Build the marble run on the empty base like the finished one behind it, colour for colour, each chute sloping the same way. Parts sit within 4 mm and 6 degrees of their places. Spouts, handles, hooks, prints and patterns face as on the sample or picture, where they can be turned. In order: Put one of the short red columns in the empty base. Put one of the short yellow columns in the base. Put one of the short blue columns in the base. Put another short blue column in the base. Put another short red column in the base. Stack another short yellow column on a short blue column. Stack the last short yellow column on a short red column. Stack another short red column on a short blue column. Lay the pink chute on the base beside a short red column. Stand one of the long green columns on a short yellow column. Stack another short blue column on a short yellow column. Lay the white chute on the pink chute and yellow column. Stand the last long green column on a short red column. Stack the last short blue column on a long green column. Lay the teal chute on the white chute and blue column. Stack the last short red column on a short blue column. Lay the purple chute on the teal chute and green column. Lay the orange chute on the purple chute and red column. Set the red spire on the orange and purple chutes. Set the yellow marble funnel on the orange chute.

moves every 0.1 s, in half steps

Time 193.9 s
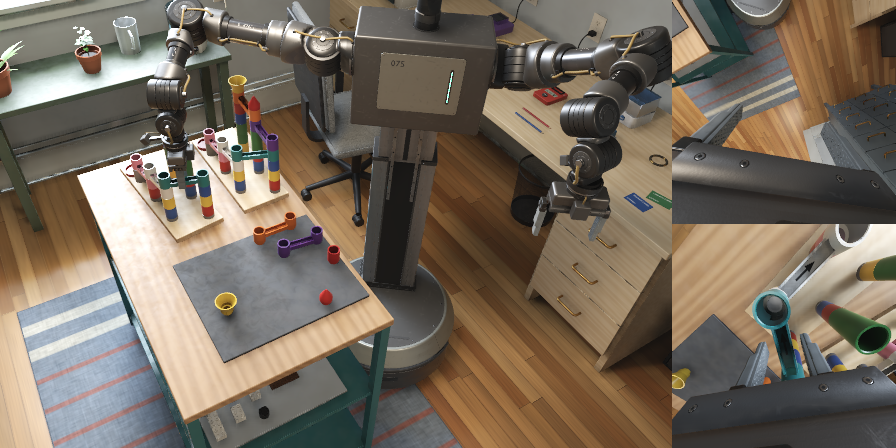C546 R395801588500600500489500599050e404706637 L628741481500600499599500488110e662663528

R503460474
R502470445
R505484414
R512500393
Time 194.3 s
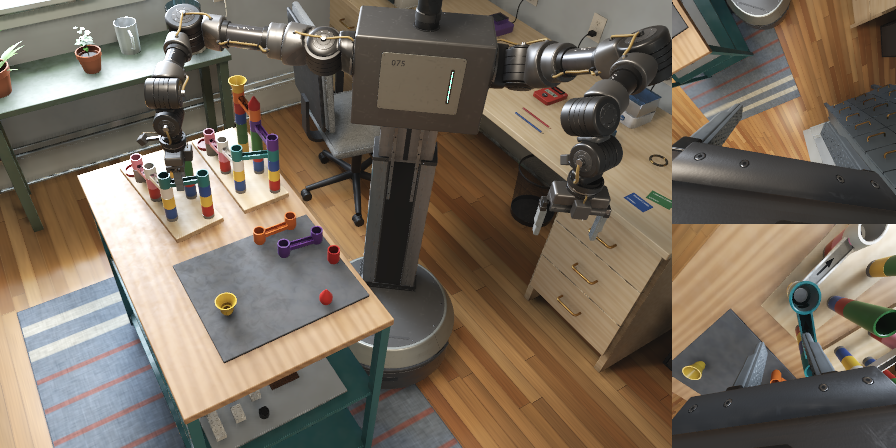C546 R397795577500600500488500599050e402708631 L629741481500600499599500488110e662663528

R520506382
R534510382
R547514387
R562518397e503516427 Le524488519
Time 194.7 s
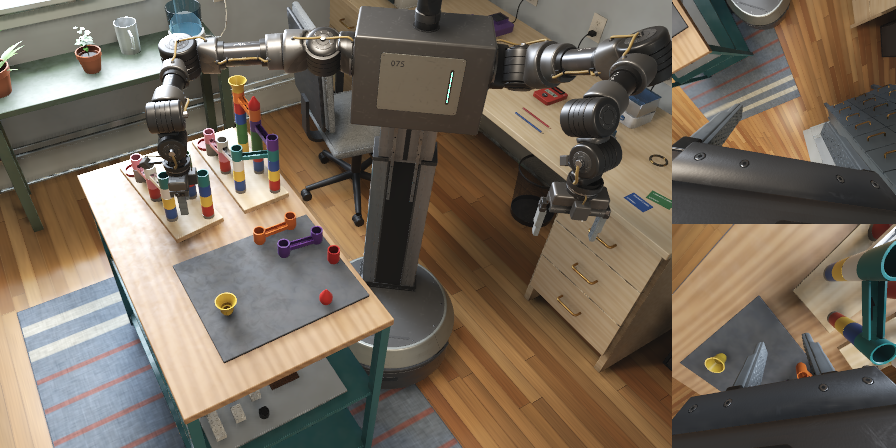C546 R405797554500600500488500599050e401718611 L628741481500600499599499488110e662663528

R572522407e506504430
R585522418e508494438
R597528434e510492444
R604526449e511488449
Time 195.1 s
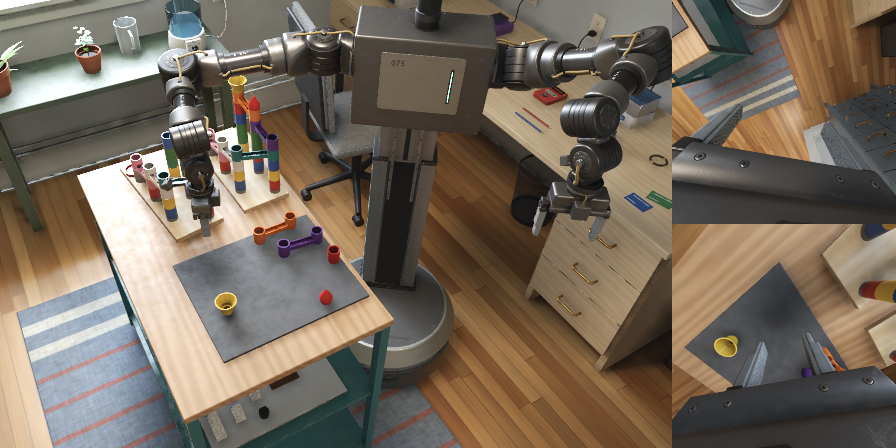C546 R422802539500600500489500599050e404719592 L628742481500600499599499488110e662663528

R611528462e514484444
R615528476e517482448
R618528484e520478441
R616528494e526488443
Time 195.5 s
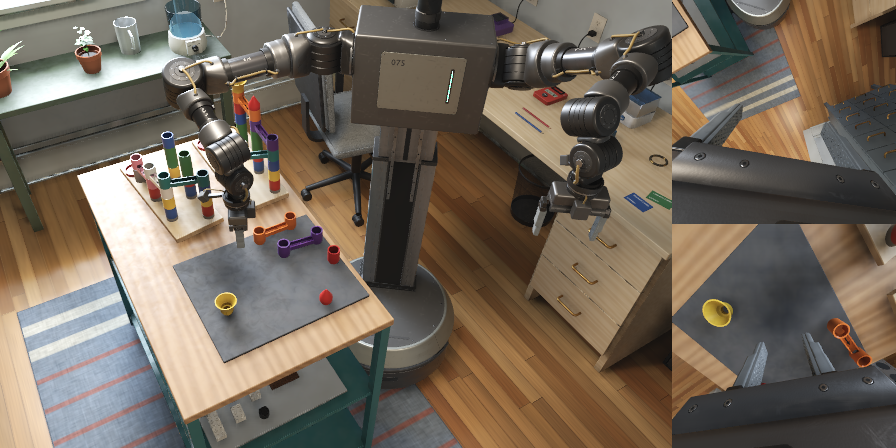C546 R445807535499600500488500599050e409716576 L628742481500600499599500488110e662663528

R614530502e529502441
R616526508e534512441
R616532512e543518432
R617528515e554512425
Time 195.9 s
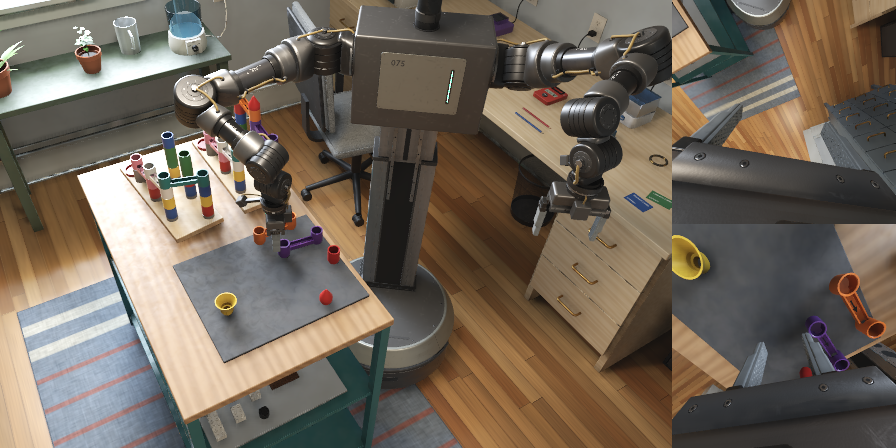C546 R468812537500600500489500599050e418719561 L628741481500600499599500488110e662663528

R614532520e563512420
R612532524e575520420
R611534526
R607538528
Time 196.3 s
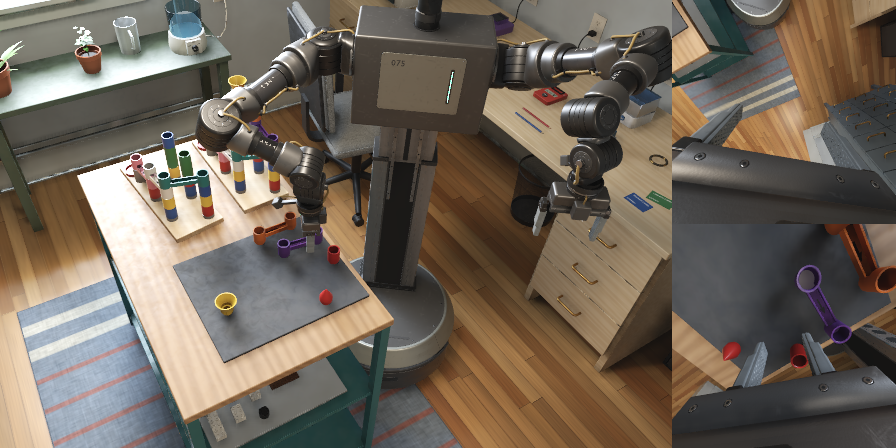C546 R491818543500600500489500599050e434724544 L629741481500600499599500488110e662663528

R599542528
R578544524
R552542517
R526536507
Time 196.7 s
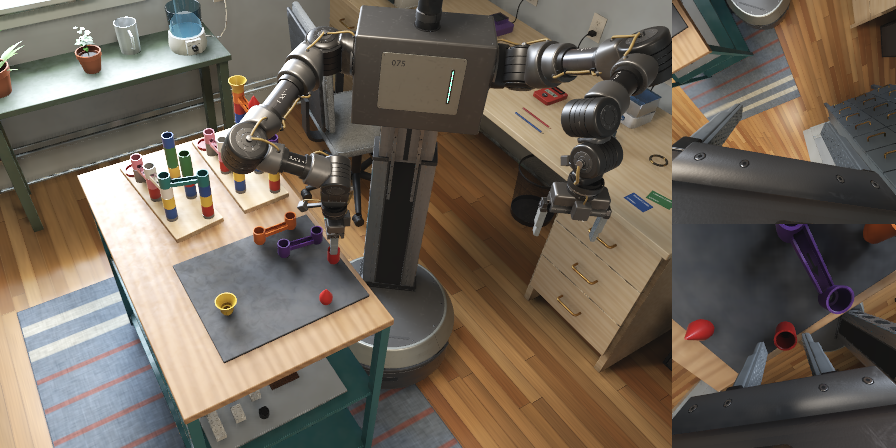C546 R505825548500600500489500599050e449733535 L629742481500600499599500488110e662663528

R507528499
R497518496
hold
hold
